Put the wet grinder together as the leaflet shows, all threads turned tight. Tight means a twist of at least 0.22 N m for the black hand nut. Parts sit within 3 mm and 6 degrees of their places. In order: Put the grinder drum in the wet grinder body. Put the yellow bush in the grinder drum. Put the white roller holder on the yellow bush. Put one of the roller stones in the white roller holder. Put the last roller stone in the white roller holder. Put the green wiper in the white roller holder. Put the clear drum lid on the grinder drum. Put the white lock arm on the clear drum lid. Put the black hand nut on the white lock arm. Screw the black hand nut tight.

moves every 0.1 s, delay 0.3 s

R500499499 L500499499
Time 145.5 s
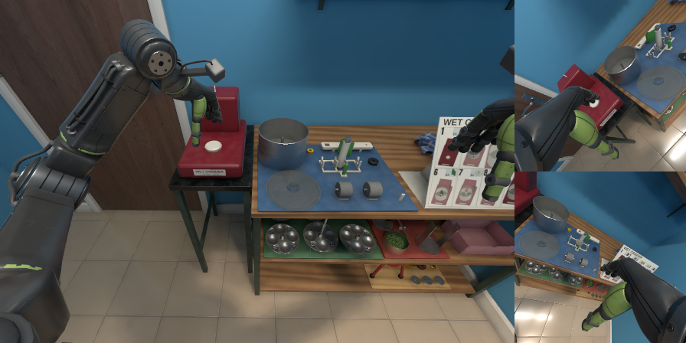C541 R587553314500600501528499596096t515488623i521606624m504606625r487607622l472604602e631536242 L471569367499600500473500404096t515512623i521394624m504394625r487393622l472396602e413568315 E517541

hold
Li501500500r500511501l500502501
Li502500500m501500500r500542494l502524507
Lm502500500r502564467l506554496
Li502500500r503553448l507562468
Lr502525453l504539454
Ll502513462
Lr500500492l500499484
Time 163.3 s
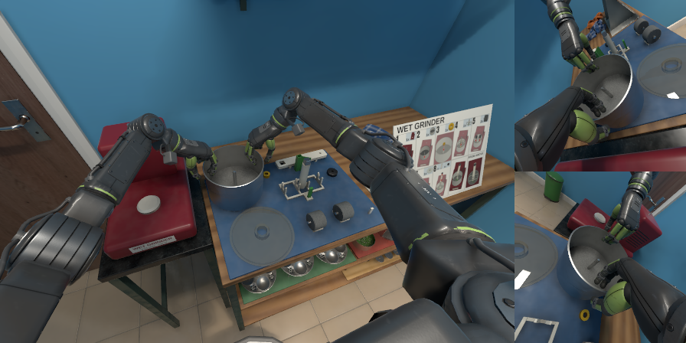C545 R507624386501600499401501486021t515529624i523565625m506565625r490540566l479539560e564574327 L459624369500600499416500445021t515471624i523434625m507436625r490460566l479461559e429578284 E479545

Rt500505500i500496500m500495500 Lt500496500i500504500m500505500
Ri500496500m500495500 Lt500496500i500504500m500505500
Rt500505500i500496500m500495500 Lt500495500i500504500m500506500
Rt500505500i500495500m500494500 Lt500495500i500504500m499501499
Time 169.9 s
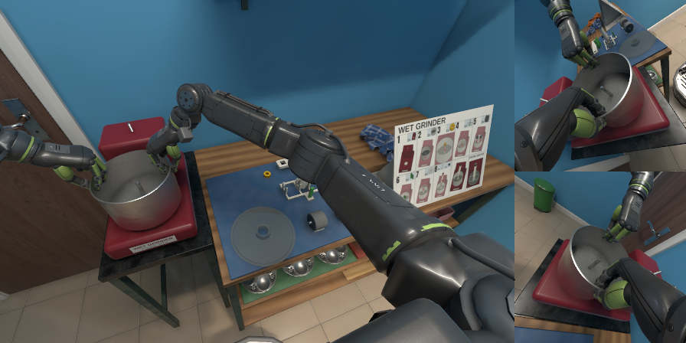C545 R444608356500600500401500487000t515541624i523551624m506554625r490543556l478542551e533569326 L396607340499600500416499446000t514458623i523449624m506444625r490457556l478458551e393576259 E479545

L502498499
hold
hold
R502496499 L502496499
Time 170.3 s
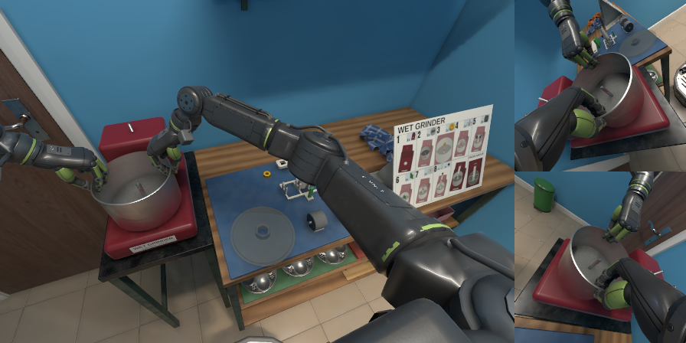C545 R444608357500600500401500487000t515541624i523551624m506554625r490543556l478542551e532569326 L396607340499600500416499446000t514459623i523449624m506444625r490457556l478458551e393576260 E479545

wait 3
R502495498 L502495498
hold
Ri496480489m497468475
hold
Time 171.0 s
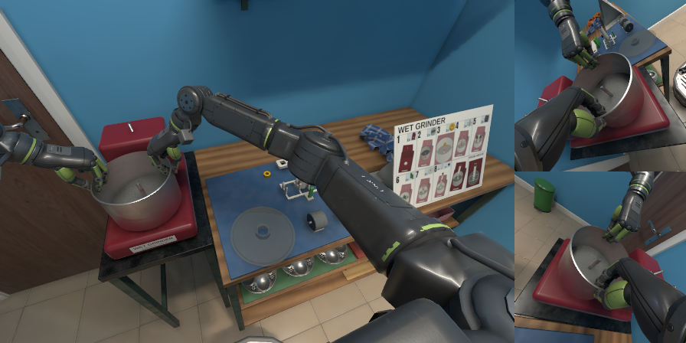C545 R444608357500600500401500487000t515541624i523551624m506554625r490543556l478542551e532569326 L396607340499600500416499446000t514458623i523449624m506444625r490457556l478458551e393576259 E479545

L502495498
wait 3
R502498498t509545471i497484492m498473481 L502498498t511457470i495520489m498523485
Rt503519492i499494497m499489494 Lt504481492i498508496m499510495
R502498498500500500500t500499500i500501500m500501500 Lt500501500i500499500m500499500
R502498499t500497500i501503500m500503500 L502498499t500503500i500497500m500497500
Rt500495500i500504500m500504500 Lt500504500i500495500m500495500
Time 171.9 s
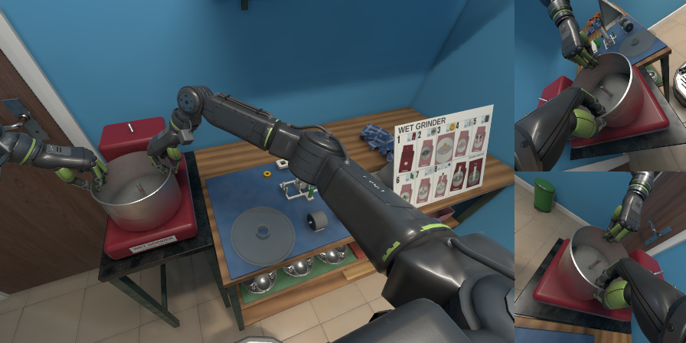C545 R444608356500600500401500487000t514541624i522552624m506555625r490543556l478542551e533569326 L396607340499600500416499446000t514459623i523448624m506444625r490457556l478458551e393576259 E479545

Rt501488499i500512500m500510499r500499504l500499501 Lt501509500i501489500m500491500r500501504l500501501
Rt501490500i501510501l501498505 Lt501510500i500490500m500493500l501502505
Rt501494501i501507501m500505500r500498507l500499504 Lt501507501i500493501m500497500r500503504l500502504
Rt500499501l500499503 L501499499r500501505l501501506
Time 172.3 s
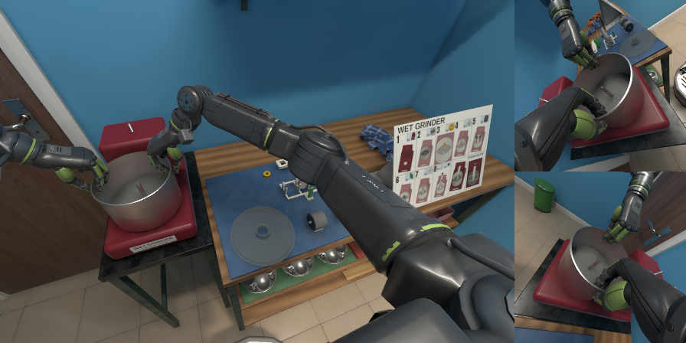C545 R444607357500600500401500486006t514536624i523555624m506559626r490543556l478542551e532569327 L396607340498600500416499446006t514463623i523445624m506440625r490457556l478458551e392576260 E479545

R501496499m500499500r500500503l501498503 L501495499r500501505
R501490499t500496500i500505500m500504500r500500502l501498503 L501490499l501500504
R503480500500501500500t500491500i500510500m500509500r500500502 L501480498500499500500l500500502
R507473502500503500500t500491500 L501472494500497500500r500500501
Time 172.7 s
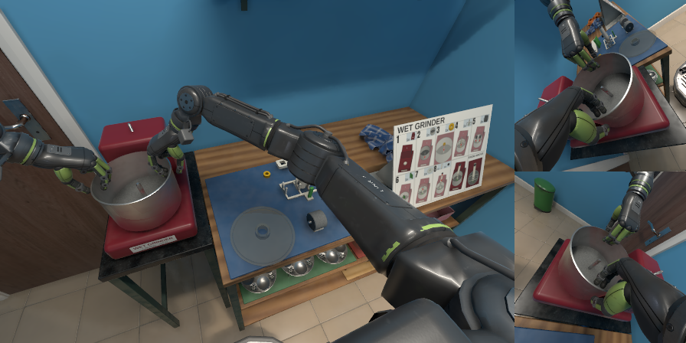C545 R444608357500600500401500487022t515528625i524564626m506565625r490541563l478540555e532569327 L396607340498600500416499446021t515471624i524436625m506435625r490460562l478461556e393576260 E479545

R517475508500509500500l500501501 L499470484500491500500r500500501
R528484513500515500500r500500501 L498473473500483500500
R536498517500519500500 L497479463500477499500
R540510520500521500500l501500501 L496482456500473499500
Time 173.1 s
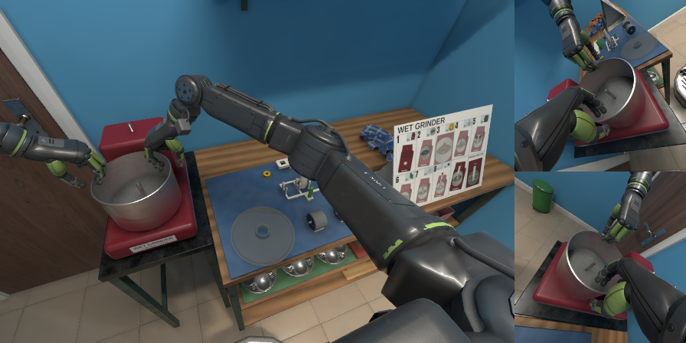C545 R446599358500600500400500490038t515521625i524573626m506573625r490541565l479538558e535564328 L396598338498600500418499443021t515471625i524436625m506435625r490460565l478461559e390573257 E479545

R541519522500522500500e538510501 L495483454500471499500
R540524521500522500500e537510498 L495483454499470499500
R540527520500521500500 L496483454499470499500
R539528521500521500500 L496483454500470499500
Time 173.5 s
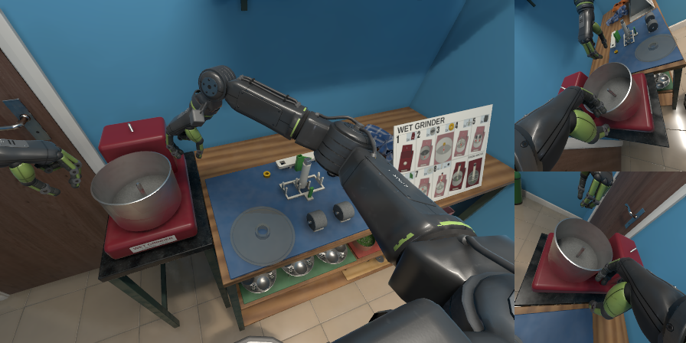C545 R461600367500600500402500520040t515519625i524574626m506574625r490541566l479539559e552567330 L393589322499600500444499417021t515471625i524436625m506435625r490460566l478461559e380577235 E479545

R539528521500521500500 L495484453499471499500
R539527520500521500500 L495484453499471499500
R539527520500522500500 L495484456500471499500
R539527520500522500500 L495485459500473499500
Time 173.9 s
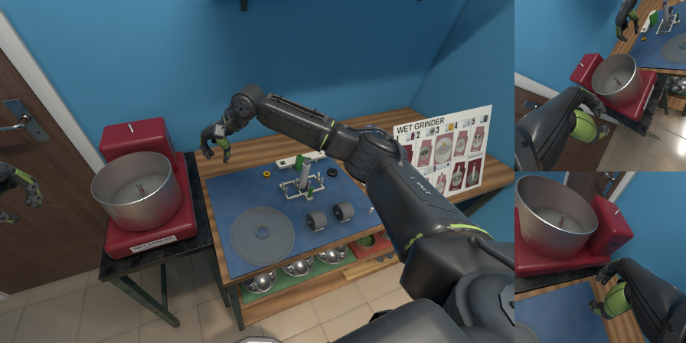C545 R478612376501600500414500551040t515519625i524574626m506574625r490541566l479538559e566573328 L391582302499600500487500401021t515471625i524436625m506435625r490460566l478461559e374571211 E479545

R539527521500521500500 L497488468499480499500
R539527521500521500500e513507494 L499492478499487500500
R537527521500520500500 L499496489499493500500
R534525519501519500500
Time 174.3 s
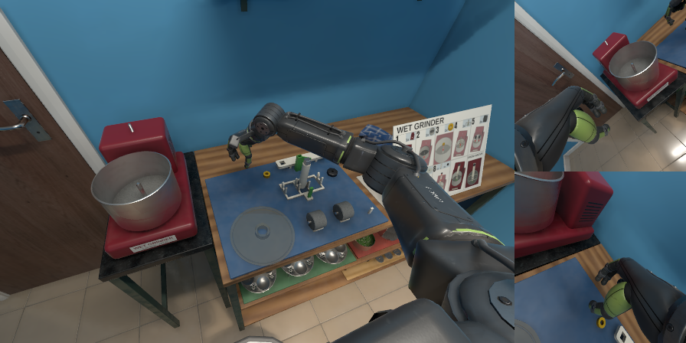C545 R495625386501600500435501576040t515519625i524574626m506574625r490541566l479538559e574578325 L388576284500600500528500404021t515471625i524436625m506435625r490460566l478461559e375553190 E479545

R526518514501515500500
R517511509500510499500
R509505504
R503501500500501500500
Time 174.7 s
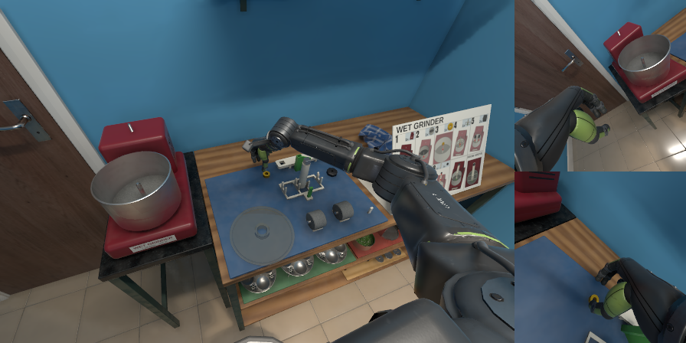C545 R510636394500600500461500592040t515519625i524574626m506574625r490541566l479538559e578581323 L388575280500600499536499407021t515471625i524436625m506435625r490460566l478461559e376548186 E479545

hold
hold
hold
hold
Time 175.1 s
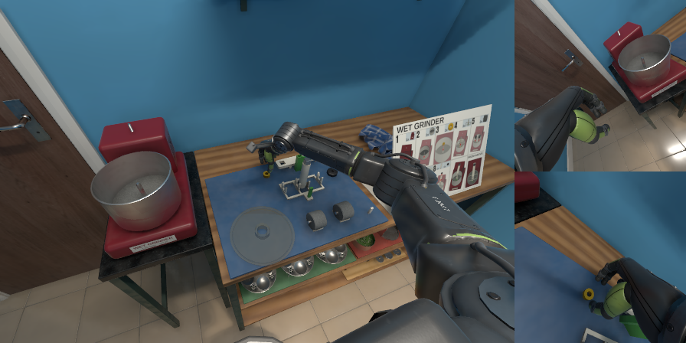C545 R513638396501600500466501594040t515519625i524574626m506574625r490541566l479538559e578582322 L388575280500600499536499407021t515471625i524436625m506435625r490460566l478461559e377548186 E479545

hold
R500499500 L500499500
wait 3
R501503500
R501507500
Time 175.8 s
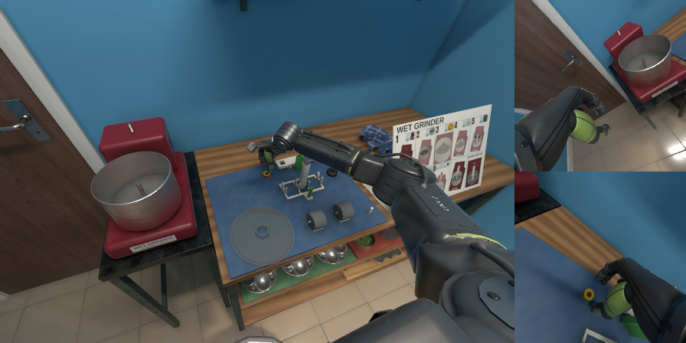C545 R513638396501600500466501594040t515519625i524574626m506574625r490541566l479538559e577582323 L388575280500600499536499407021t515471625i524436625m506435625r490460566l478461559e376549187 E479545

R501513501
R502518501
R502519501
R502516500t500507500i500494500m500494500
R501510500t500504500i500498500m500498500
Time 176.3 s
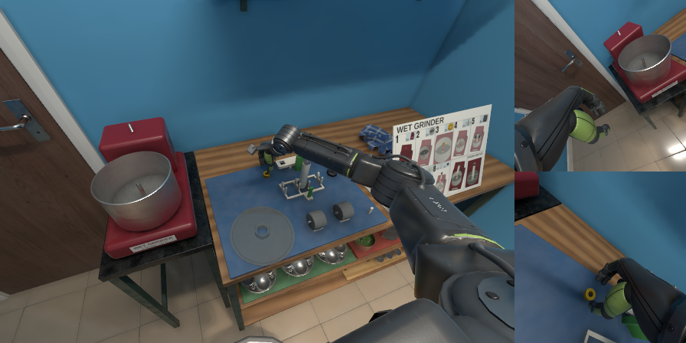C545 R513643397501600500466501594040t515519625i524574626m506574625r490541566l479538559e576584322 L388575280500600499536499407021t515471625i524436625m506435625r490460566l478461559e376549187 E479545

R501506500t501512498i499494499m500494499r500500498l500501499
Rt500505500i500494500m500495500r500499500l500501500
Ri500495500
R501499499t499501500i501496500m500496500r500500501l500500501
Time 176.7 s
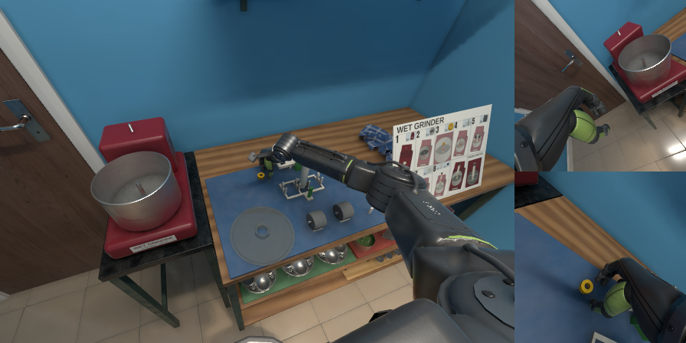C545 R514650397501600500466501594032t515524625i524571626m506571625r490541566l479538559e574587321 L388575280500600499536499407021t515471625i524436625m506435625r490460566l478461559e376549187 E479545

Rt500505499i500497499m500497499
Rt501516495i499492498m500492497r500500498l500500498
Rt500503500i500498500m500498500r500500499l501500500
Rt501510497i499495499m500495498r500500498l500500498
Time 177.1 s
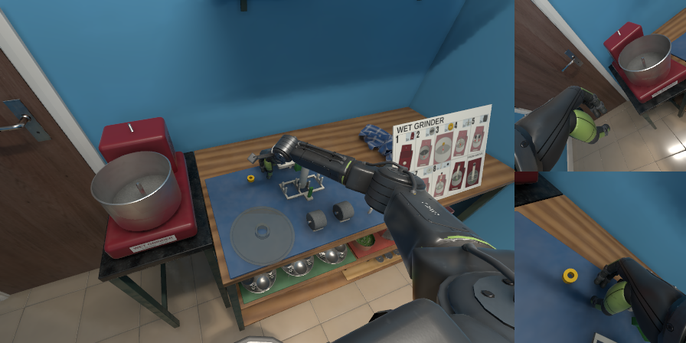C545 R514650397501600500466501594021t515529624i524565625m506565625r490540566l479539559e574587321 L388575280500600499536499407021t515471625i524436625m506435625r490460566l478461559e376549187 E479545

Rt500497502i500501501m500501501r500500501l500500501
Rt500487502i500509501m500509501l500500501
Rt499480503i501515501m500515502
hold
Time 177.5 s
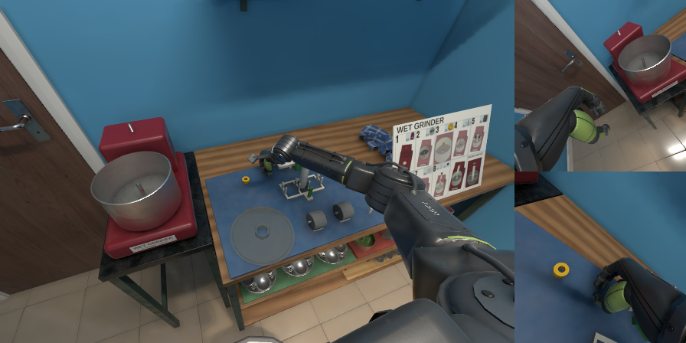C545 R514650397501600500466501594006t516539622i523560624m506560623r490540565l479539558e574587321 L388575280500600499536499407021t515471625i524436625m506435625r490460566l478461559e376549187 E479545

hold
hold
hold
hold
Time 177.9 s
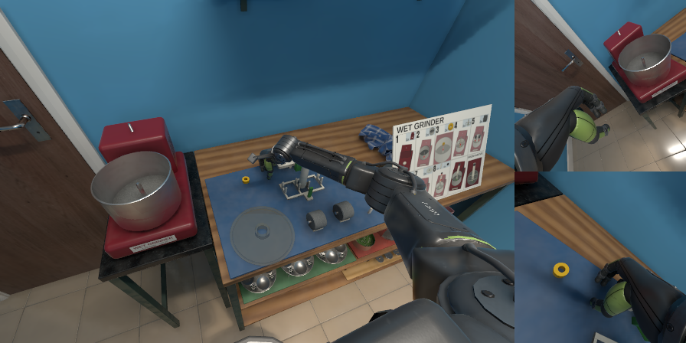C545 R514650397501600500466501594037t515521625i524573625m506574625r490540566l479539559e574587321 L388575280500600499536499407021t515471625i524436625m506435625r490460566l478461559e376549187 E479545

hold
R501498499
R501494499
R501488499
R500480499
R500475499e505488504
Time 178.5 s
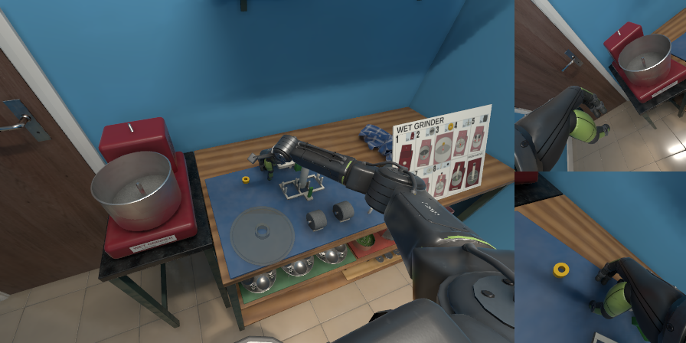C545 R514650397501600500466501594040t515520625i524574625m506575625r490540566l479539559e575586321 L388575280500600499536499407021t515471625i524436625m506435625r490460566l478461559e376549187 E479545

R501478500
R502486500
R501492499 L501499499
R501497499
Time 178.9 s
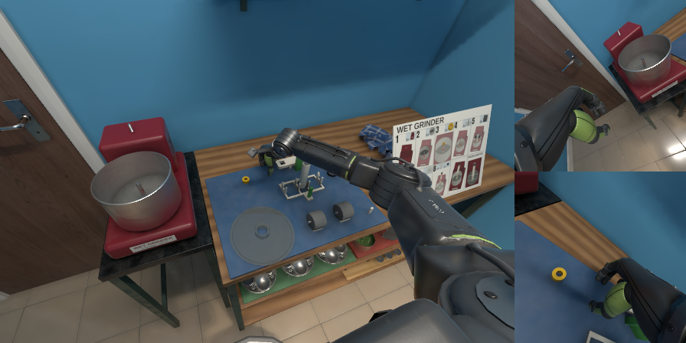C545 R514641397501600500467500594040t515520625i524574625m506575625r490540566l479539559e577582323 L388575280500600499536499407021t515471625i524436625m506435625r490460566l478461559e376549187 E479545

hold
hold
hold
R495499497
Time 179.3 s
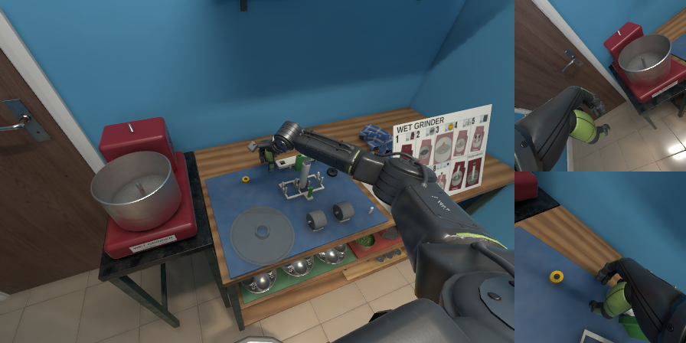C545 R514639397501600500466501594040t515520625i524574625m506575625r490540566l479539559e577582323 L388575280500600499536499407021t515471625i524436625m506435625r490460566l478461559e376549187 E479545

R487499495
R476499491
R468499488500499500500
R466501487
R469504488
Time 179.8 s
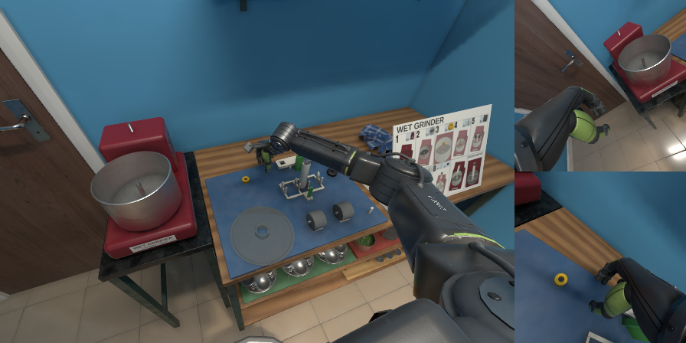C545 R508639395501600500466501594040t515520625i524574625m506575625r490540566l479539559e574582323 L388575280500600499536499407021t515471625i524436625m506435625r490460566l478461559e376549187 E479545

R479512491
R489518495
R497519498e492505499 L502499499
R500517499t500507500i500494500m500494500
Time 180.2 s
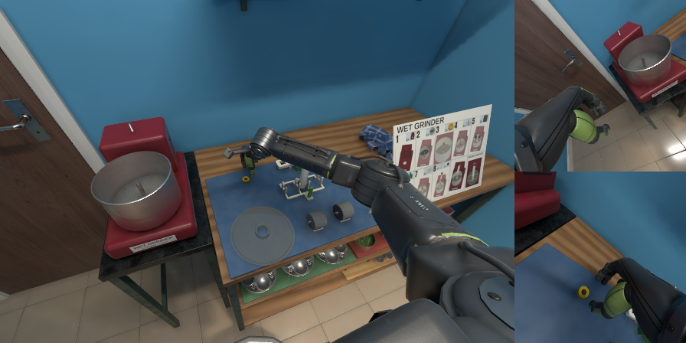C545 R495642390501600500466501594040t515520625i524574625m506575625r490540566l479539559e566585324 L388575280500600499536499407021t515471625i524436625m506435625r490460566l478461559e377549187 E479545

R502512500i500489500m500489500
R501507499
Rt500505500i500495500m500495500
Rt500504499m500499499
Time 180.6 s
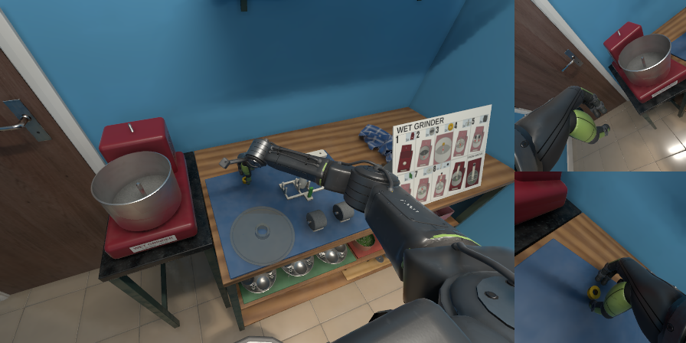C545 R494650390501600499466501594030t515524625i524569625m506570625r490540566l479539559e563588323 L388575280500600499536499407021t515471625i524436625m506435625r490460566l478461559e377548186 E479545

R501499500t501515496i499495498m500495498r500500498l500500499
Rt503524492i498489497m500490496r500500497l501500497
Rt503527490i498486495m499487495
Rt503525491i498486495r500500497
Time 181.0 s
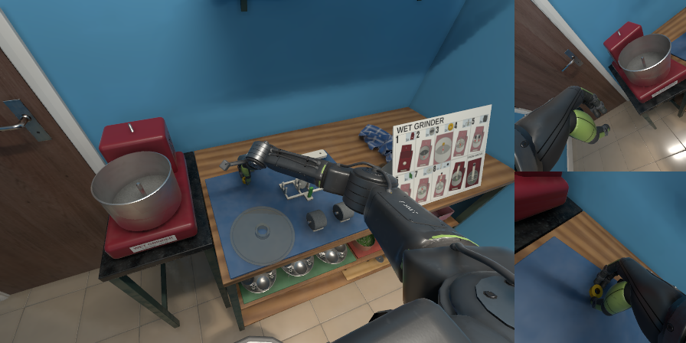C545 R494650390501600500466501594021t515529624i524565625m506565625r490540566l479539559e563588323 L388575280500600499536499407021t515471625i524436625m506435625r490460566l478461559e377548186 E479545

Rt503525491i498485495m499487495r500500497l501500498
Ri497485495l500500498
R501498499t503522492i497487496m501490496r500500497l500500498
R501493499t502520493i497490497m501492497l500500498
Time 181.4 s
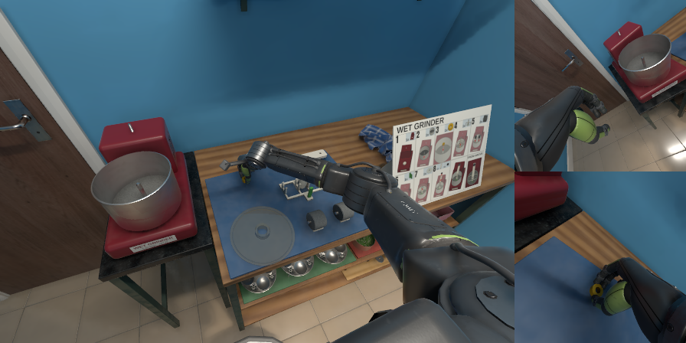C545 R494650390501600500466501594017t515531624i525564625m505562624r490540562l479539556e563588323 L388575280500600499536499407021t515471625i524436625m506435625r490460566l478461559e377548186 E479545

R499485498t502517494i498491497m501493497r500501497l500501498
R492475495t501514496i498492498m500494498l500501498
R485467491t501512497m500495498r500501498l500501498
R477463486r500501498
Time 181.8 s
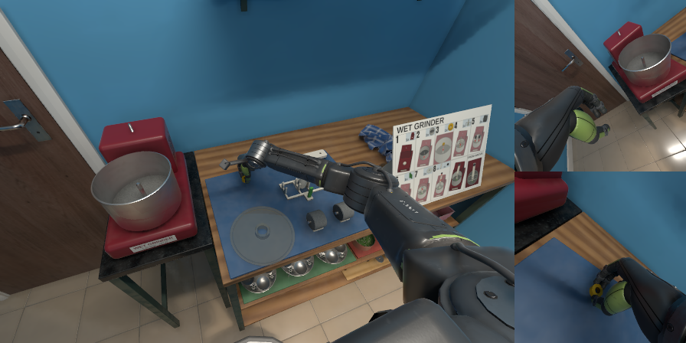C545 R493647390501600500466500594018t515531624i524565625m506563625r490540559l479540553e563587323 L388575280500600499536499407021t515471625i524436625m506435625r490460566l478461559e377548186 E479545

R471462483t501511497l500501499
R468461482t501510497i499494498m500496498r500501499e480485508
R468461481t501509498m500497499r500502499l500501499e477483508
R468461481i499493498
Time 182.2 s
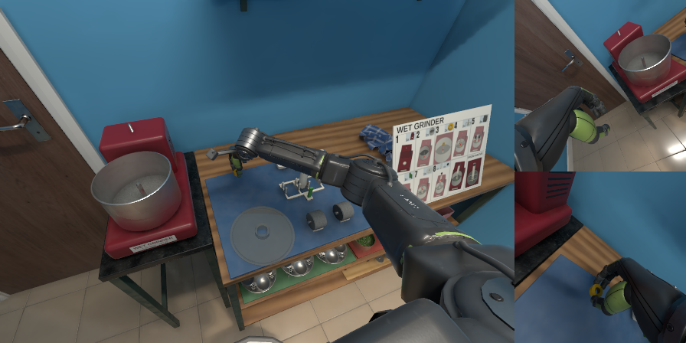C545 R483632384500600500466500594019t515530624i524564625m506563625r490541557l478541551e559583326 L388575280500600499536499407021t515471625i524436625m506435625r490460566l478461559e377548186 E479545

R468461481t501513496i498491497m500495498
R469462481t501516495i498490497m500494497
R469461481r499500500
R468462481t501517495
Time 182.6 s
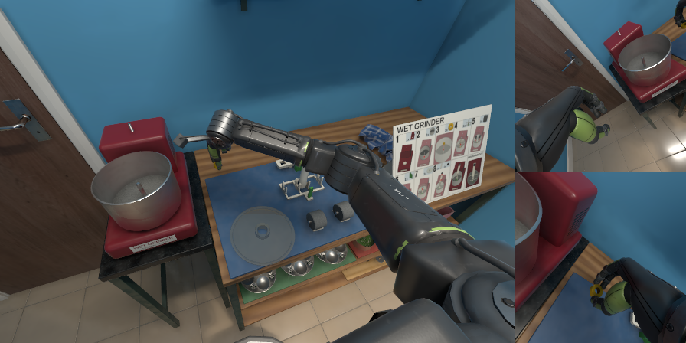C545 R469615376500600500466500594019t515529624i524564625m506563625r490543556l478542551e549576329 L388575280500600499536499407021t515471625i524436625m506435625r490460566l478461559e377548187 E479545

R466465481t502518494i498489496m500493497
R464473479t502519494m500492497e463480495
R461482477i498488496
R458493476t502520493
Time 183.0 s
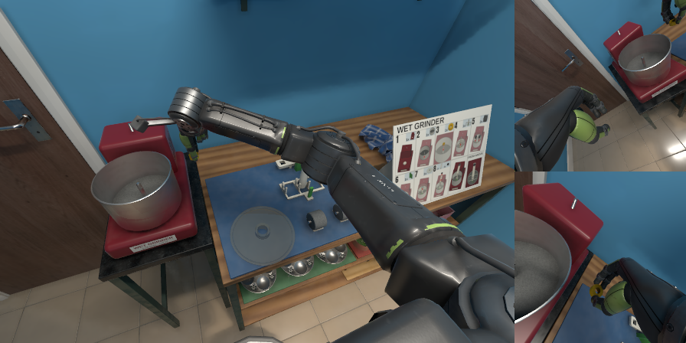C545 R454599368500600500466501594018t514530624i524564625m506563624r490543556l478542551e535568328 L388575280500600499536499407021t515471625i524436625m506435625r490460566l478461559e377548187 E479545

R457503476t502521493m500491497e459484485
R459510476500501500500i498488496e463480483
R464512479e465482481 Le501497498
R473511484e473488483
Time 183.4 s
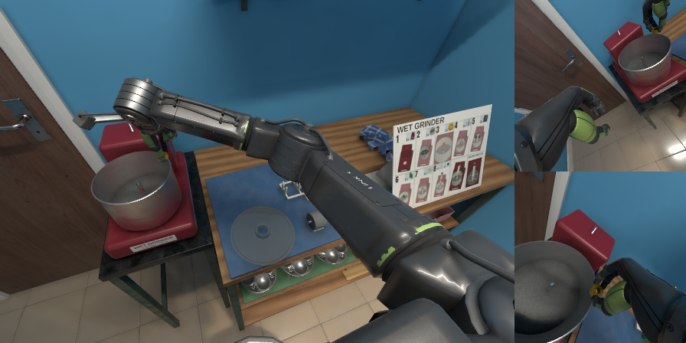C545 R435596358501600499466501594018t514530624i524564625m506563625r490543556l478542551e518561323 L388575280500600499536499407021t515471625i524436625m506435625r490460566l478461559e377549187 E479545

R484507490t502518494i497489497m500492497e482491488 Le500501500
R493502495t502517495m500493497
hold
Rt502516495i498489497
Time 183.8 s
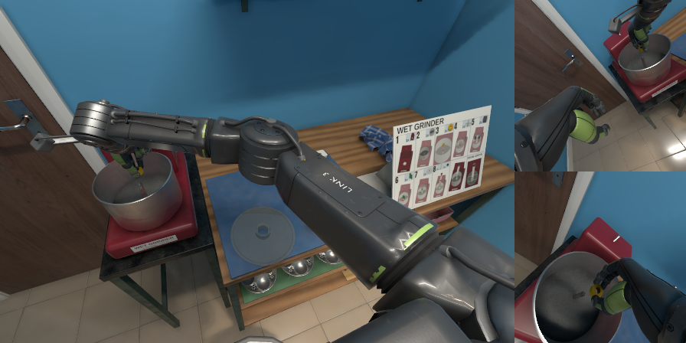C545 R422602351501600499466501594018t514530624i524564625m506562625r490543556l478542551e507555317 L388575280500600500536499407021t515471625i524436625m506435625r490460566l478461559e377548187 E479545

Rt502515496i499490497m501494498
Rt502514496i499491497m501495498
Rt502513496i498492497
R502499499t501511497i498493498m500496498
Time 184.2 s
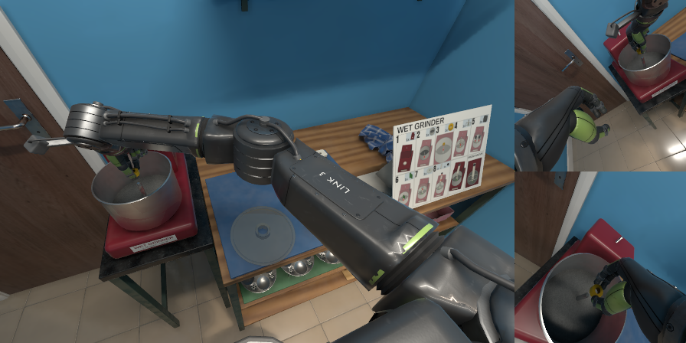C545 R421601351501600499467501594018t514530624i524564625m506562625r490543556l478542551e506555316 L388575280500600499536499407021t515471625i524436625m506435625r490460566l478461559e377549187 E479545

hold
Rt502514496i498491497m500495498
Rt502516495i498489497m500494498
Rt502517495
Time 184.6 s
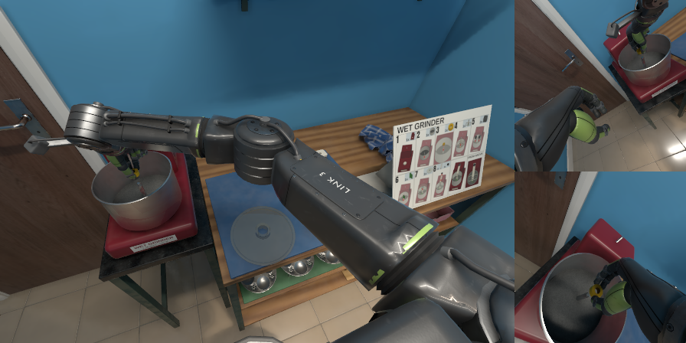C545 R421601351501600499466501594019t515529624i524564625m506563625r490543556l478542551e506555316 L388575280500600499536499407021t515471625i524436625m506435625r490460566l478461559e377549187 E479545

Rt502518495m500493498
R502500499t502517495
R502502499t502516495m500494497
R502505499501500501500t501513496i499492497m500495497
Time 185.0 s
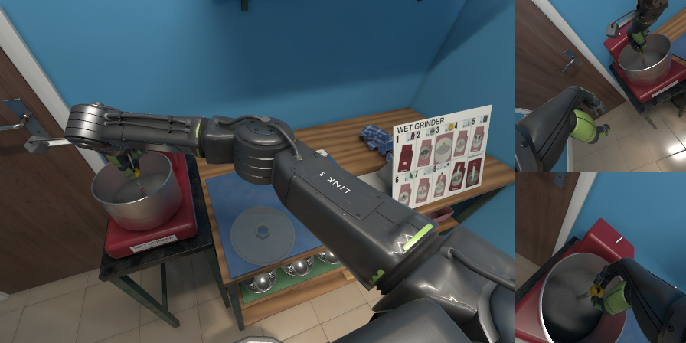C545 R421601351501600499466501594019t515530624i524564625m506563625r490543556l478542551e506555316 L388575280500600499536499407021t515471625i524436625m506435625r490460566l478461559e377549187 E479545

R501508498t501511497i499493498m500496498
R501510498501500501500
R502511497501500501500t502514496i498490497m500495498
R502512498t502516496m500494498
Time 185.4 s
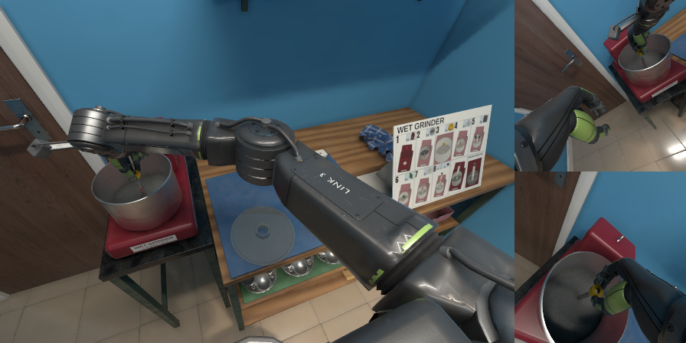C545 R421604350500600500466500594019t515530624i524564625m506563624r490543556l478542551e507556316 L388575280500600499536499407021t515471625i524436625m506435625r490460566l478461559e377549187 E479545

R501511499
R501513499
R502518499t502514496i498491497
R502522499t502511497i498492498m500496499
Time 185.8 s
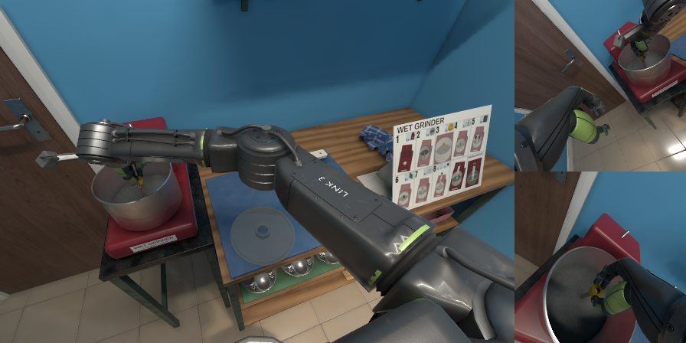C545 R421610350499600501466499594019t515530624i524564625m506563625r490543556l478542551e507560316 L388575280500600499536499407021t515471625i524436625m506435625r490460566l478461559e377549187 E479545

R501523499t501509497i498493498m500497499
R501521500t501508498i499494498e496510495
R501517500t501507498i499494498m500498499e497506496 Le500499499
R501512499t501509498i499492498m500497499
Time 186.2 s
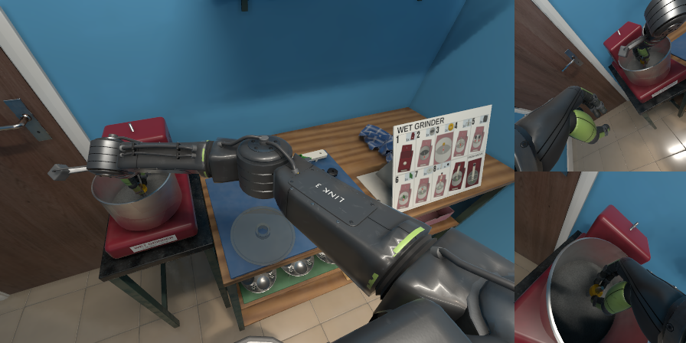C545 R421619350499600501466499594019t515530624i524564625m506563625r490543556l478542551e507565315 L388575280500600499536499407021t515471625i524436625m506435625r490460566l478461559e377549187 E479545

R502507499t502514496i498490497m500495498
Rt502516495i498489497m500494498
Ri498490497
R501499499t502515496m500495498
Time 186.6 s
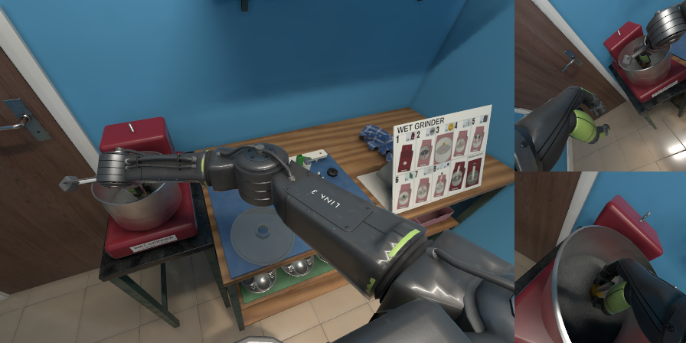C545 R421626350499600501466499594019t515529624i524564625m506563625r490543556l478542551e506567315 L388575280500600499536499407021t515471625i524436625m506435625r490460566l478461559e377549187 E479545

hold
hold
Rt501507498i499495498m500498499
Rt500501500i500500501m500500501
Rt500498500i500502500m500502500
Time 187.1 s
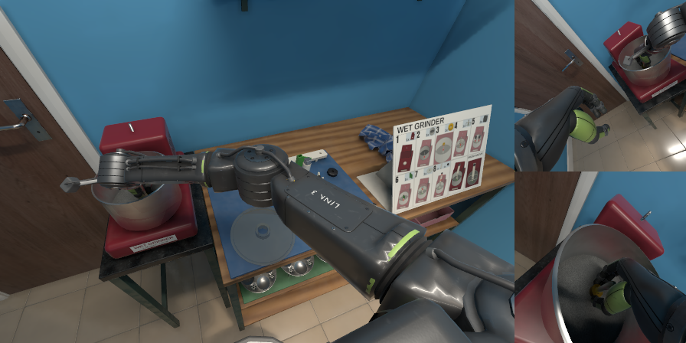C545 R421626350499600501466499594019t515530624i524564625m506563625r490543556l478542551e506567315 L388575280500600499536499407021t515471625i524436625m506435625r490460566l478461559e377549187 E479545

Rt500496500i500504500m500504500
Rt500494500i500506500m500507500r500499502l500499501
Ri499506500m500507500r501497503l501498505
Ri499503500m500504500r500498506l500499504
Rr500499504l501498504
